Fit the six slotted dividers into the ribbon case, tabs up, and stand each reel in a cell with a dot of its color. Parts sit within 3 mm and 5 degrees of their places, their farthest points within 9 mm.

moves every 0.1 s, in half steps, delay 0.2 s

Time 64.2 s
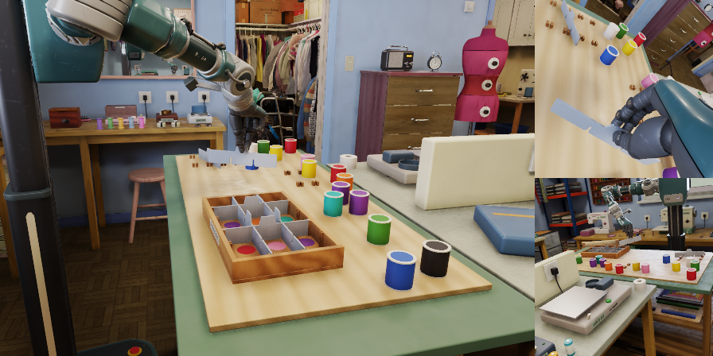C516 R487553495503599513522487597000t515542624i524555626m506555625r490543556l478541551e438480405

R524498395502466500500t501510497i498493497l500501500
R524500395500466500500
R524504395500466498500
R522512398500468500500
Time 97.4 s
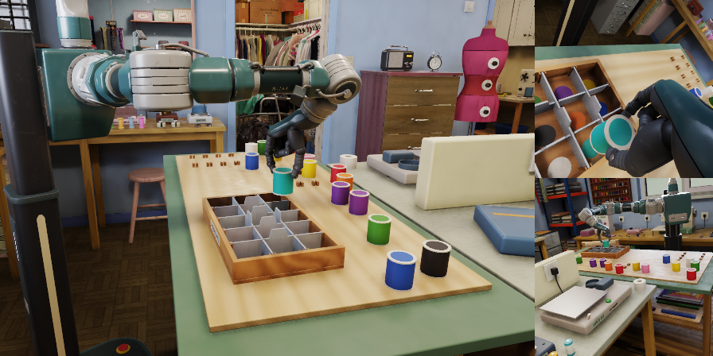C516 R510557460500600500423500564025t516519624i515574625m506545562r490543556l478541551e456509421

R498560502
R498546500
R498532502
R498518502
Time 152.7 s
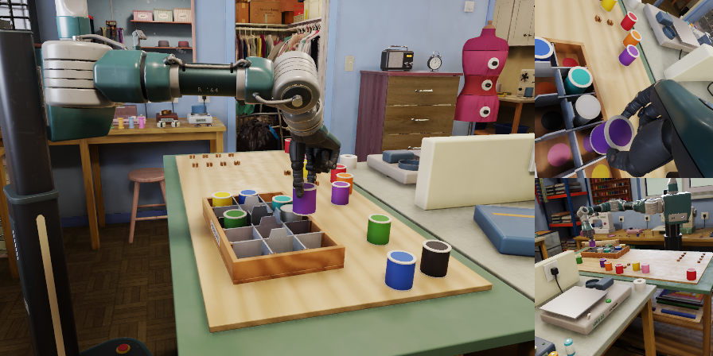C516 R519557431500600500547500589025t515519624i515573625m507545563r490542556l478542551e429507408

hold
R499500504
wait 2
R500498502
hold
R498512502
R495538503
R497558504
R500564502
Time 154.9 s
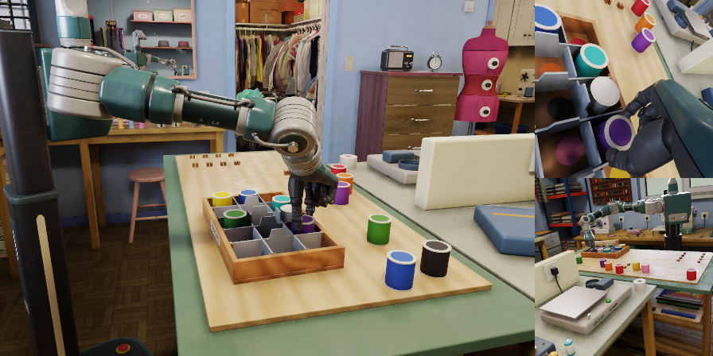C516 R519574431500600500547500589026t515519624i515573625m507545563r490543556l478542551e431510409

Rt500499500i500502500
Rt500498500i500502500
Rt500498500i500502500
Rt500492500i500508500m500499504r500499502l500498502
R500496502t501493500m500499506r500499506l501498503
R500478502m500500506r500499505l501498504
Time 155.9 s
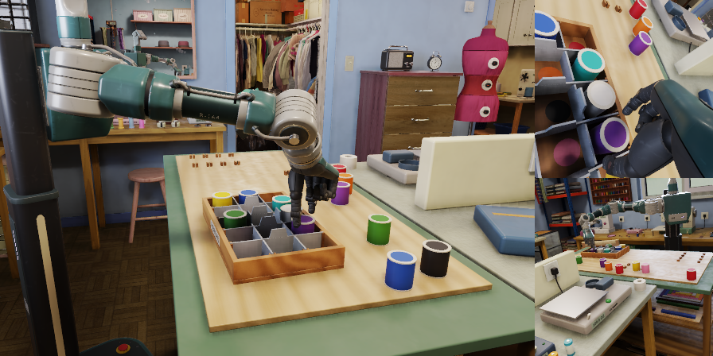C516 R519569431500600500547500589040t515509624i515584625m507544570r490540562l479539556e430509408

R596482521498504500500r500500502l500500502
R596494519r500500502
R594498518500504498500r500500502
R588504517
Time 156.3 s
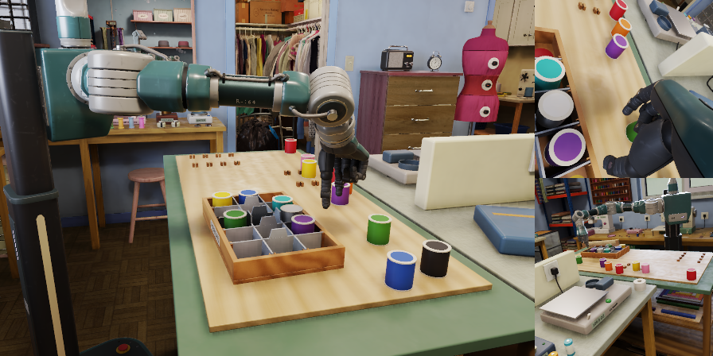C516 R535562434499600500549500587039t515509624i515584625m507543574r490540564l479539559e445510414

R577506515498502498500
R555510512498502498500
R531512507
R510508504
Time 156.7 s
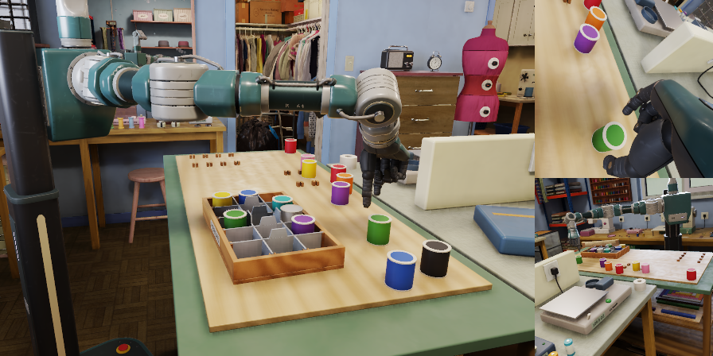C516 R554563437499600501550500586039t515509624i515584625m507543574r490540566l479539560e464514427

hold
hold
hold
hold
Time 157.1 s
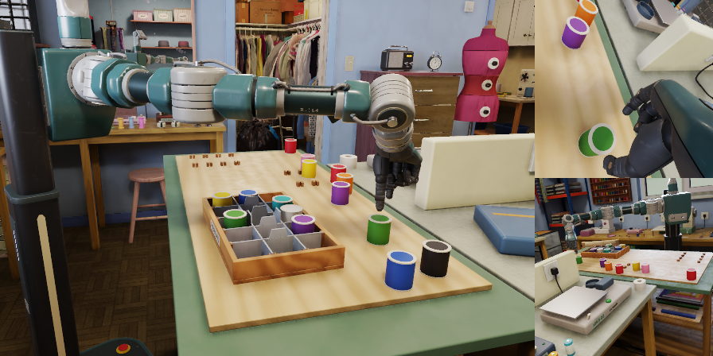C516 R559565438500600500551500586039t515509624i515584625m507543574r490540566l479539560e469515431

hold
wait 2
R492512501
R488524500
R490526498
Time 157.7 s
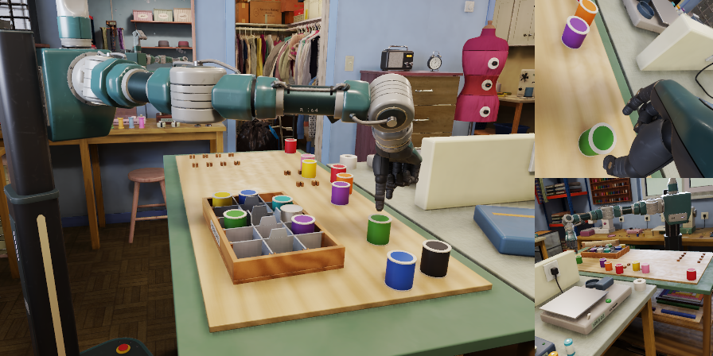C516 R559565438500600500551500586039t515509624i515584625m507543574r490540566l479539560e469515431

R492522501
R494524501
R494528501
R496522501
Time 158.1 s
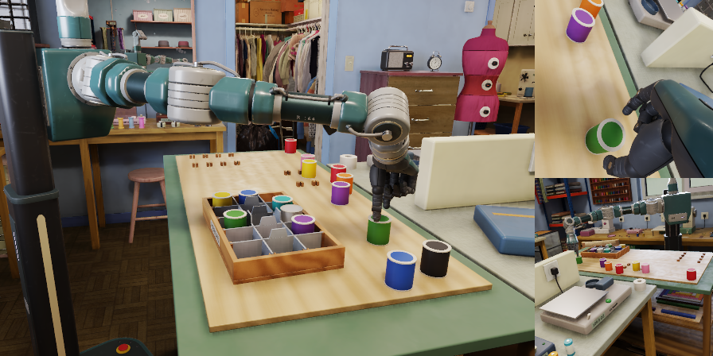C516 R558571437500600500551500586039t515509624i515584625m507543574r490540566l479539560e468516430

R496512501
hold
hold
R495498503
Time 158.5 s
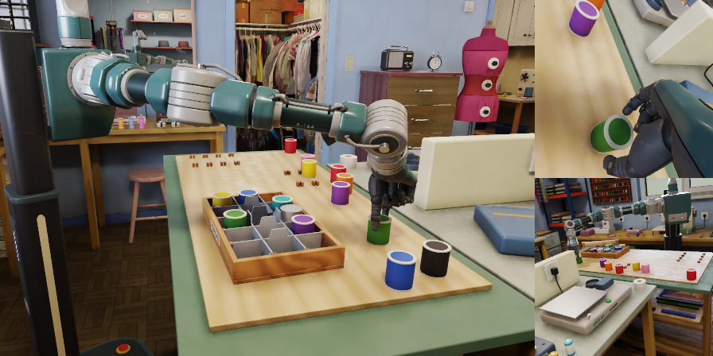C516 R558575437500600500551500586039t515509624i515584625m507543574r490540566l479539560e469516431

hold
R496498501
hold
Rt500505500i500494500
R493500503t500511500i500489500
Rt500507500i500492500
Rt500505500i500495500r500500499l500500499
Rt501510498i501490498m500500497r500500497l501500497
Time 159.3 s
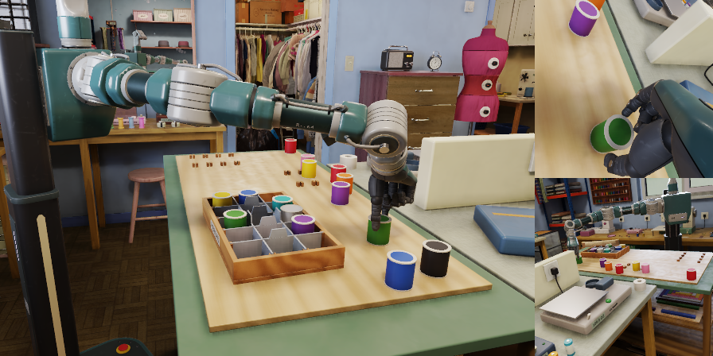C516 R558575437500600500551500586032t515514624i515578625m507543574r490540566l479539560e469516430

Rt502518496i502483496
Rt502518496i502483496m500500497r500500497l501501497
R496498501t501520496i502481496m500500497r500500497l501500497
R496484501m500500497r500500497l500500498
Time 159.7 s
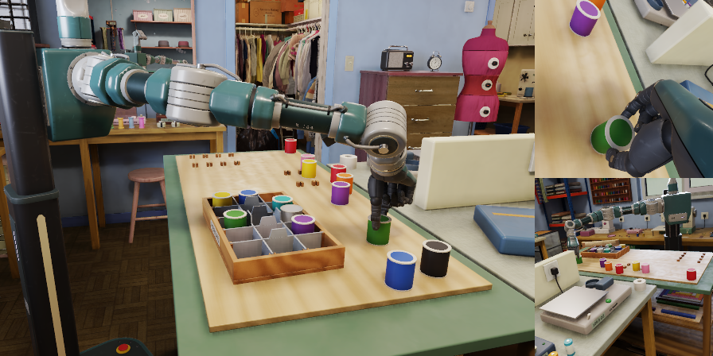C516 R557575437500600500551500586025t515519624i515574625m507543572r490540563l479539558e468516430

R496460501m500500497r500500497l500500498
R490434498m500500497r500501497l500500498
R481414495500502500500
R460416483m500500497r500501498l500501498
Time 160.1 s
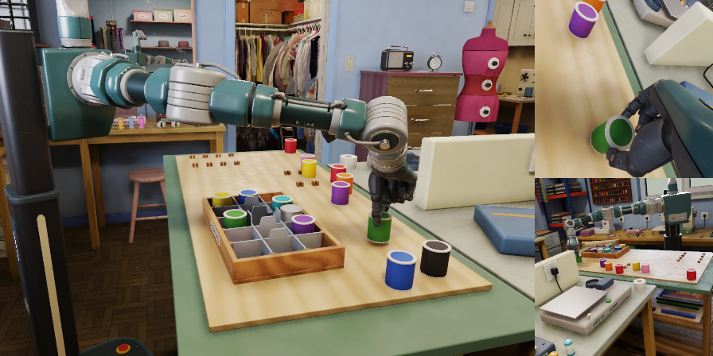C516 R558572437500600500551500586024t515519624i515574625m507543568r490540560l479539555e468516430

R436434471500502500500
R418458459500502500500e428488445
R411476454500504500500m500501498r499501499l500501499e422492446
R409488454
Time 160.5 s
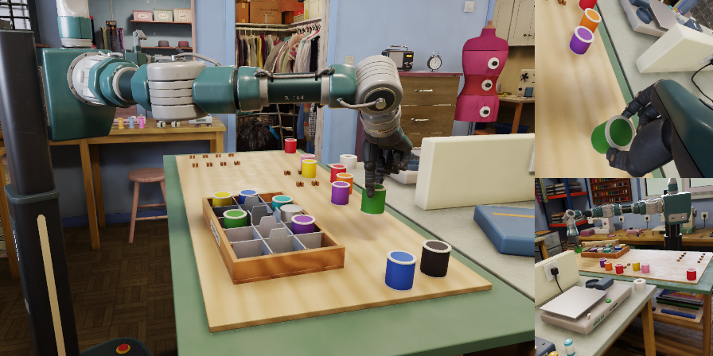C516 R550557434500600500552500585024t515519624i515574625m507543564r490541557l479540552e460512423

R409496454502502502500
R406500455502502502500m500501500r500501499l500501499
R408500456
R412502456500502500500
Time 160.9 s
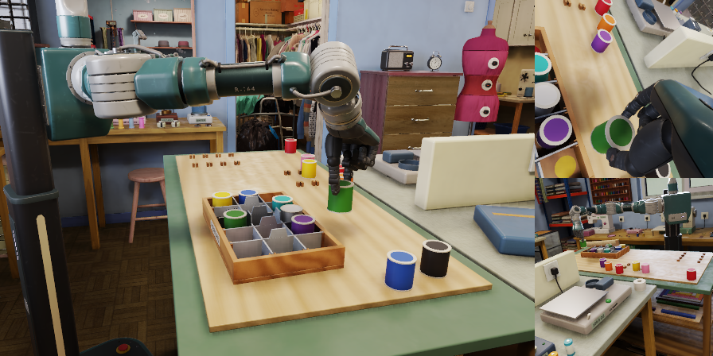C516 R532554424500600500554500584025t515519624i515574625m507544563r490542556l478541551e441510412

R423506462
R440512471500502500500
R460514483
R481512493
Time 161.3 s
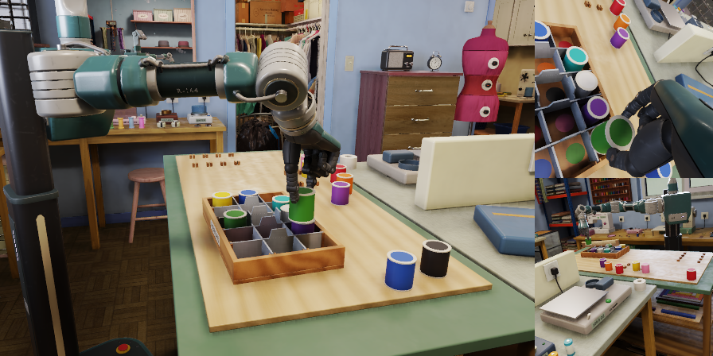C516 R514555415500600500555500583025t515519624i515574625m507545563r490543556l478542551e423510407

R494506499500500502500
hold
hold
hold
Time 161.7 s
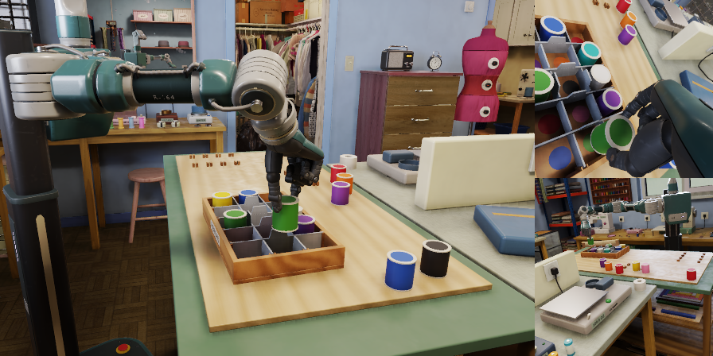C516 R508557412500600500556500583025t515519624i515574625m507545563r490543556l478542551e418511406

hold
hold
R501498504
hold
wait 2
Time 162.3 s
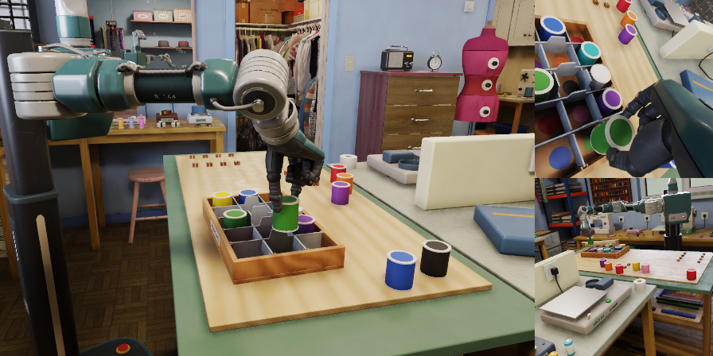C516 R509557412500600500556500583025t515519624i515574625m507545563r490543556l478542551e419511406

R497526504
R495552503
R497564504
R500560502
R500546502
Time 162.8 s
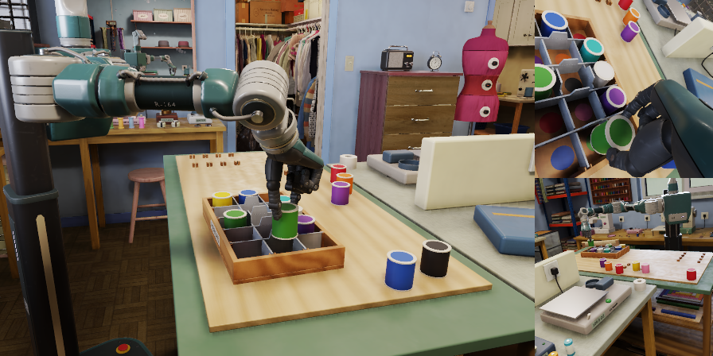C516 R508562412500600500556500583025t515519624i515574625m507545563r490543556l478542551e418512406

R500530502
R497516504
R499510504
hold
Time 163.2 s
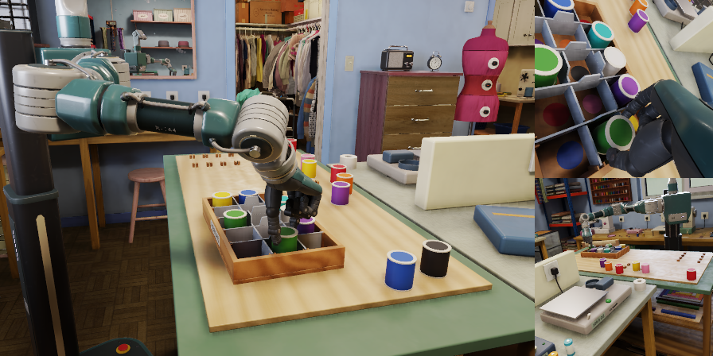C516 R508573412500600500556500583025t515519624i515574625m507545563r490543556l478542551e419515406

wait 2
R500498502t501510498i501490498
Rt500501500i500499500
Rt500499500i500501500
Rt500499500i500501500
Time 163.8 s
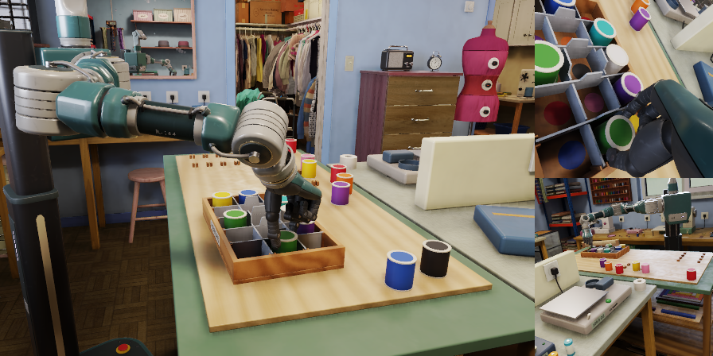C516 R508574412500600500556500583026t515519624i515574625m507545563r490543556l478542551e419516406

Rt500498500i500502500
R499498504t500498500i500502500
Rt500492500i500508500m500499504r500500503l501498503
R500490502500502500500m500499506r500499504l500499503
R502468502500504500500m500500506r500498507l501498506
R514452498500510500500m500500506l500499504
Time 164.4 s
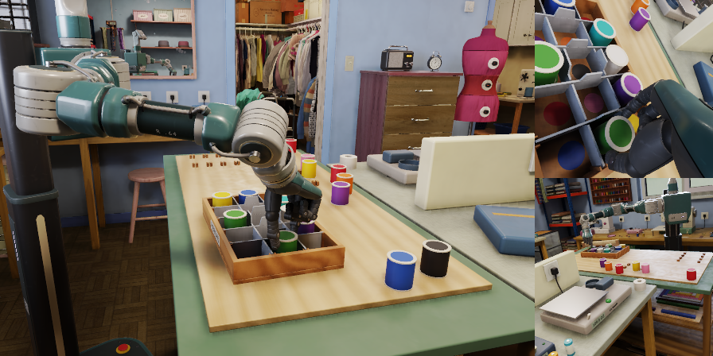C516 R509574412500600500556500583033t515514624i515579625m507545564r490543556l478542551e419516406

R542450489500520500500m500499505r500500504
R570460482500530500500r500500502l500500502
R587474479498534500500m500500502r500500502
R592486475498534500500t500501500
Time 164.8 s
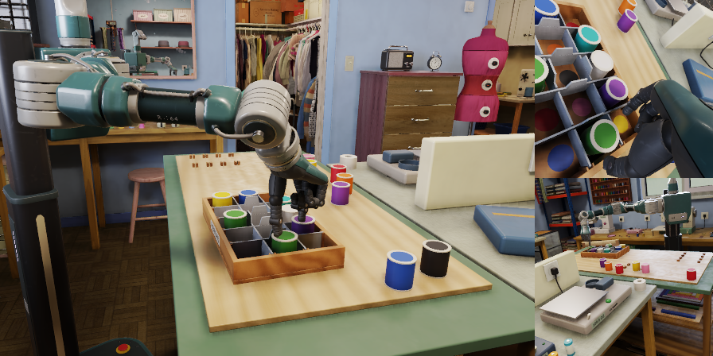C516 R512566411500600500562500578040t515509624i515584625m507544572r490541563l478540557e421513406

R592492475498534500500r500500502l501500501
R592498475498534500500
R592500475498534498500
R590504475498532498500l500499501
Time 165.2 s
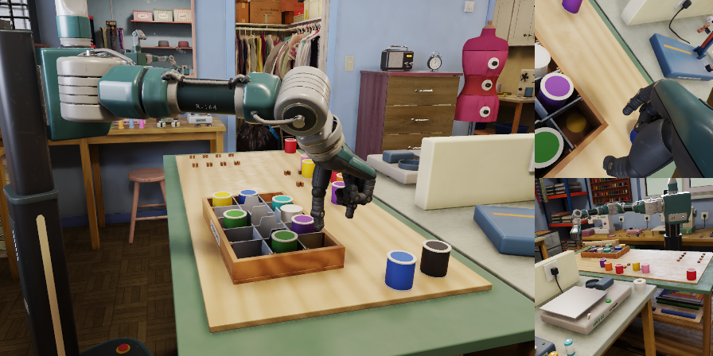C516 R531562405499600500579500561040t515509624i515584625m507544574r490541565l478540558e435512410

R579506477498530500500
R564510483498526500500
R541512489498518498500
R521510496498510498500
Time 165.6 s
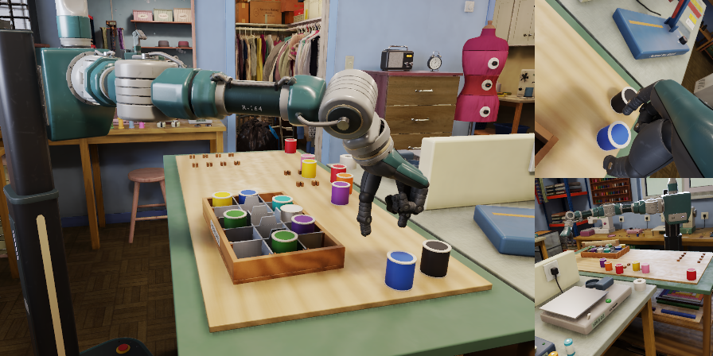C516 R550563399499600501591500542040t515509624i515584625m507544574r490541566l479539560e453513418

R506504499
R498500502498502500500
hold
hold
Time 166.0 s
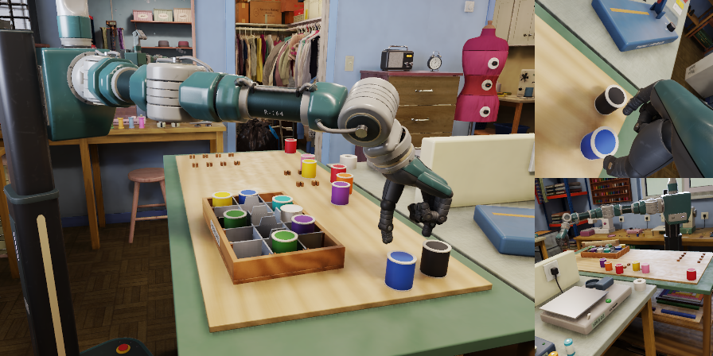C516 R556565398500600500594500533040t515509624i515584625m507544574r490541566l479539560e461514424

R491510503
R488522500
R488524498
R492520499
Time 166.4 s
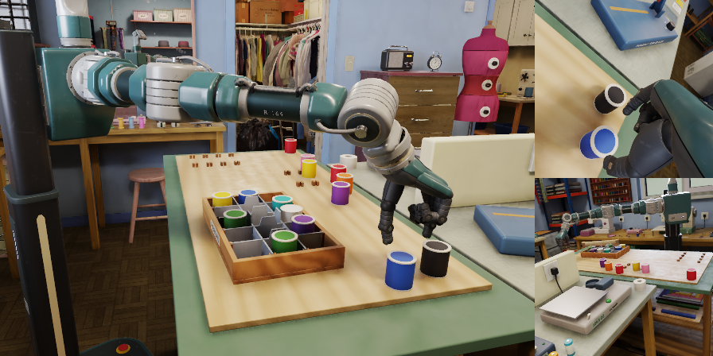C516 R556566397500600500594500533040t515509624i515584625m507544574r490541566l479539560e461514424

R493524503
R495528505
R493522505
R493510505
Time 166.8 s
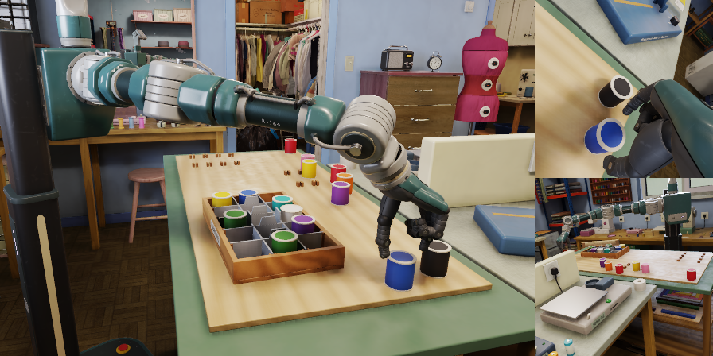C516 R555572396500600500594500533040t515509624i515584625m507544574r490541566l479539560e461514424

hold
R493498505
hold
hold
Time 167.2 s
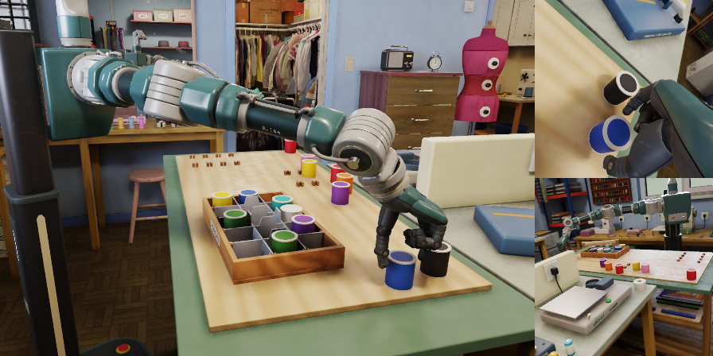C516 R555575396500600500594500533040t515509624i515584625m507544574r490541566l479539560e462515424

hold
hold
R491498507t500505500i500494500
R488498508t500511500i500489500
Rt500503500i500496500
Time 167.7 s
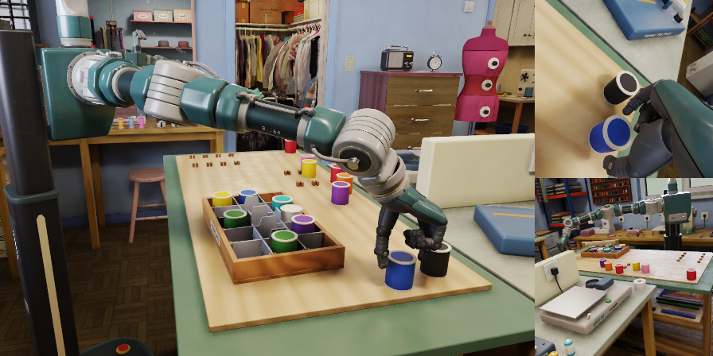C516 R555575396500600500594500533039t515510624i515584625m507544574r490541566l479539560e462515424

Rt501506500i501495500m500500499r500500499l500501499
Rt501512498i501488498m500500497r500500497l501501498
Rt502520496i502481496l501500497
Rt501519496i502482496m500500497r500500497l501500497
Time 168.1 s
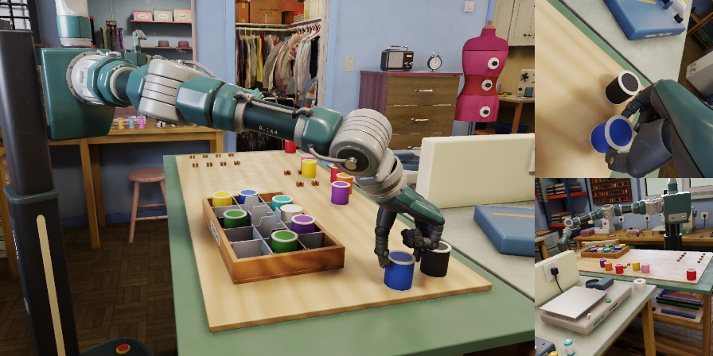C516 R554575397500600500594500533028t515517624i515575625m507544573r490541566l478539559e460514423

R493492505t501519496i502480495m500500497r500500497
R493470505m500500497r500500497l501500498
R491444505500498500500m500500497r500500497l500500498
R479420506500490500500m500500497r500500497l500500498
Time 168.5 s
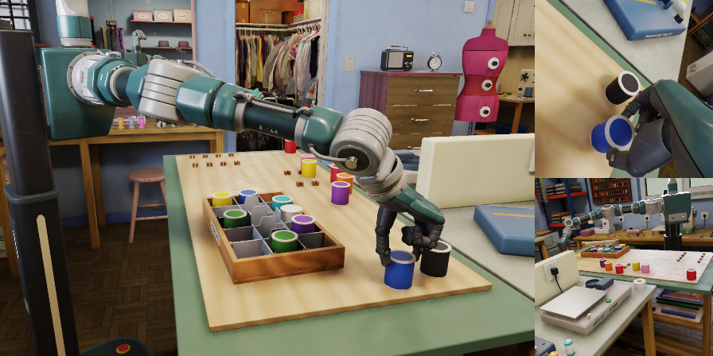C516 R554575397500600500594500533025t515519624i515574625m507544569r490541562l479539556e460514423

R462410510502478500500
R433424513502470500500t501520496i503481496m500500497r500501497l500501498
R407450518500466500500
R391472520500466500500
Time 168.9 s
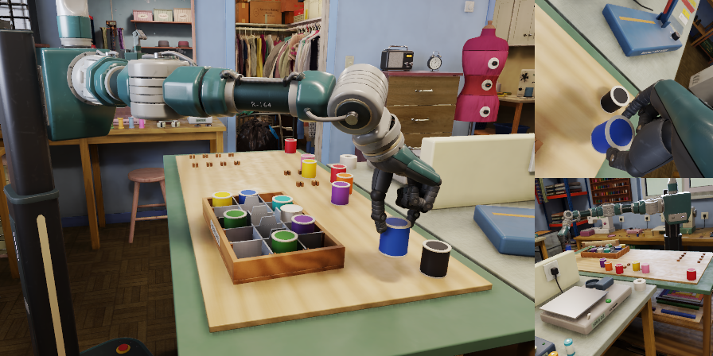C516 R550559398500600500591500543025t515519624i515574625m507544566r490540559l479539553e456512420

R385486521502464500500m500501498r499501499l500501499
R387496521502464500500
R389500521502464500500
R389502521502464502500t502519496r500501499l500501499
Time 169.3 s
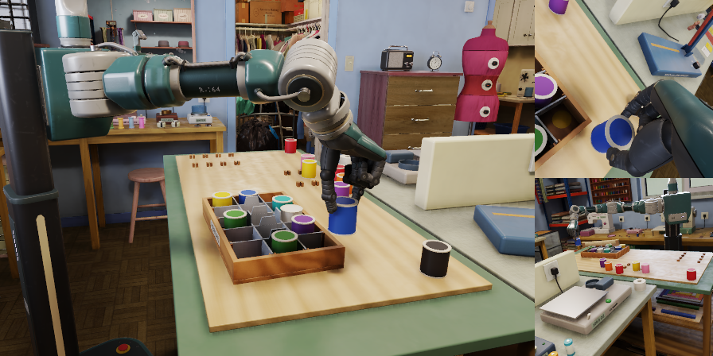C516 R528553402501600499577500564025t515520624i516574625m507545563r490542557l478541552e436510410

R391504522502464502500
R401508521502468500500
R416512518502472500500
R441516514504478503500
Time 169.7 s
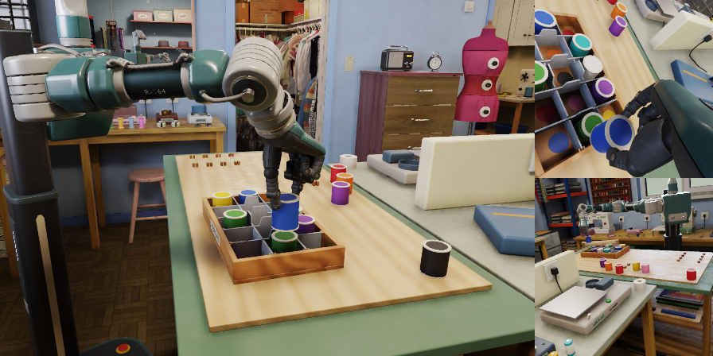C516 R505554405501600499559501581025t515520624i516574625m507545562r490543556l478542551e418511406

R464516510502486502500
R484512507
R495504505500498500500
hold
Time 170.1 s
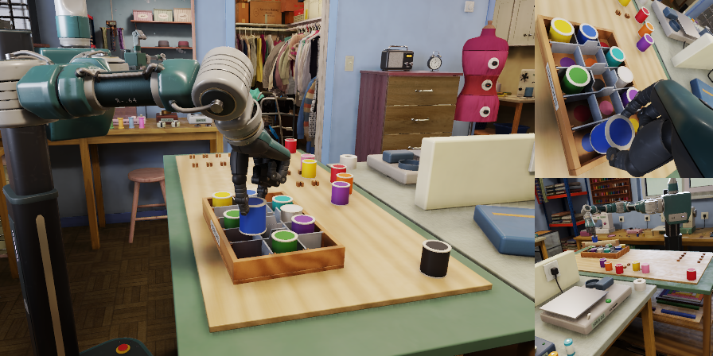C516 R494557408501600500548500588025t515520624i516574625m507545562r490543556l478542551e408513405

hold
R500524502
R497548504
R498562502
R500560502
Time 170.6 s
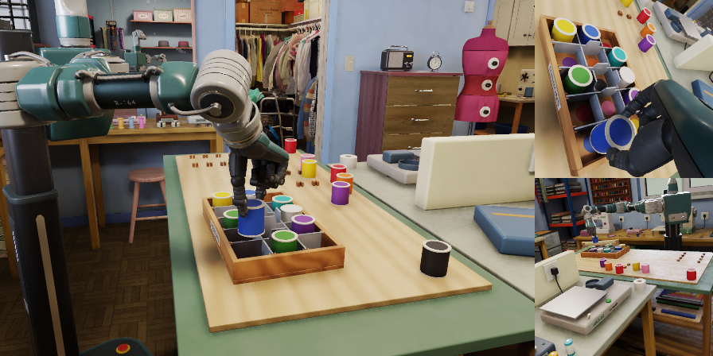C516 R494559408501600500547500588025t515520624i516574625m507545562r490543556l478542551e407514405

R500548502
R499532504
R499518504
R499510504
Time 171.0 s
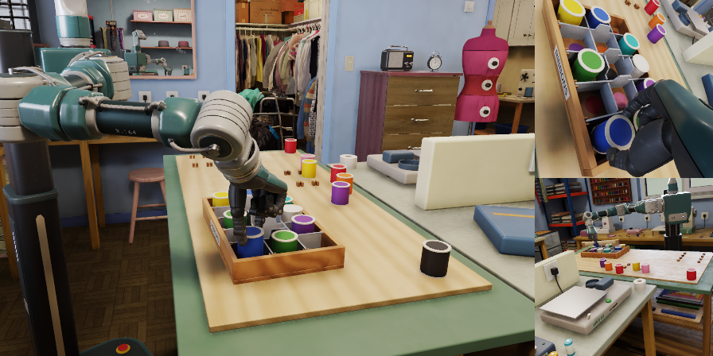C516 R494571408500600500547500588025t515520624i516574625m507545562r490543556l478542551e407519406

hold
hold
hold
R502498502t501510498i500490498
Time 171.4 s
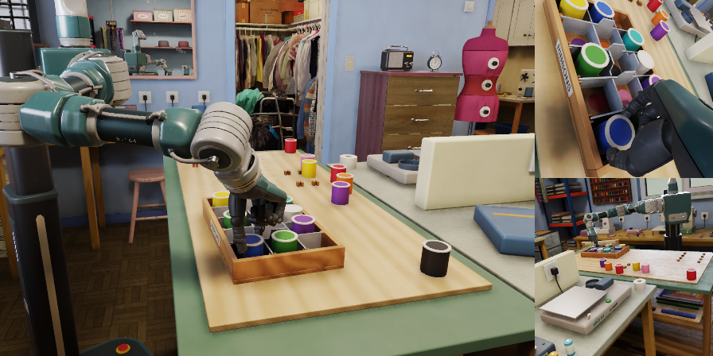C516 R494574408500600500547500588025t515520624i516574625m507545562r490543556l478542551e407520406

R502496502t500499500i500499500
Ri500501500
Rt500499500i501502500
Rt500499500i500502500
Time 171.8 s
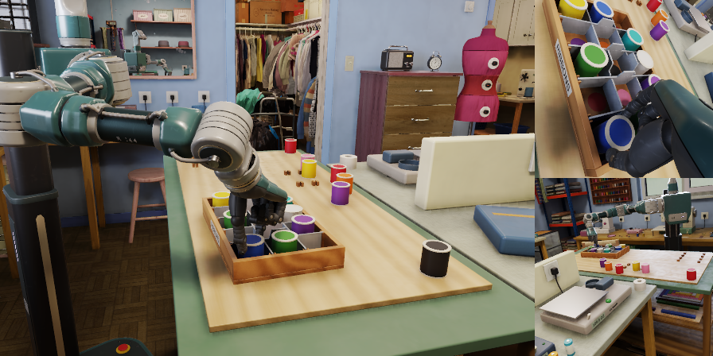C516 R494574408500600500547500588027t515518624i515575625m507545562r490543556l478542551e407520406

Rt500498500i500502500
Rt500492500i500507500m500499504r500500503l500498503
R499488504m500498507r500499504l500499503
R501464506i499505500m500498508r500498507l501498506
